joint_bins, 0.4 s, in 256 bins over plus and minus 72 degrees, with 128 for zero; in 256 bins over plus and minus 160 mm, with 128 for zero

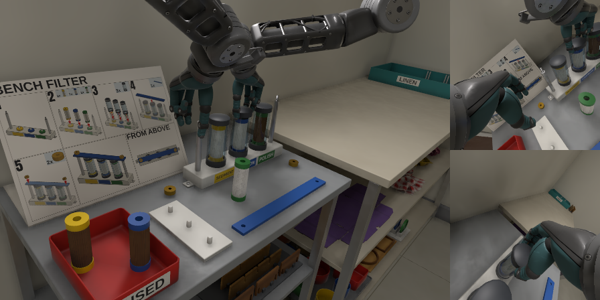R joints -10 1 -50 86 -37 -101 127, 260 -62 172, 1 0 -100, 24 -97 1, 52, tips 14 12 124, 24 79 125, 6 79 126, -10 42 57. L joints -19 59 -63 123 -38 -52 88, 175 194 217, 0 -1 -100, -98 17 0, 54, tips 15 -12 125, 24 -81 126, 7 -82 125, -10 -41 66. Torso joints 713. Base. Camera -324 630 487, 61 -66 -44, -70 -71 9

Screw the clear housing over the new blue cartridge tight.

131 153 108 144 130 151 94 172 129 124 128 127 133 128 128 135 127 128 127 132 128 128 128 128 128 128 128 143 128 128 128 128 128 128 128 128 128 128 128 128 128 128 128 128
